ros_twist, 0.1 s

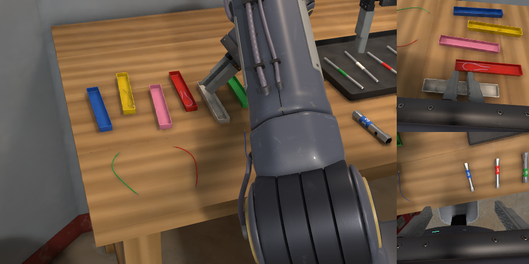R 402 -90 204, 0 0 -100, 0 -100 0, 110. L 571 176 47, -6 71 -70, 100 8 0, 14. Camera -223 387 546, 78 -18 -60, -21 -98 2

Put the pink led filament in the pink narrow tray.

right_twist: {linear: {x: 0.000, y: 0.000, z: 0.000}, angular: {x: 0.00, y: 0.00, z: 0.00}}
right_gripper: {position: 0.110}
left_twist: {linear: {x: -0.011, y: 0.077, z: -0.041}, angular: {x: 0.00, y: 0.00, z: -0.04}}
left_gripper: {position: 0.011}
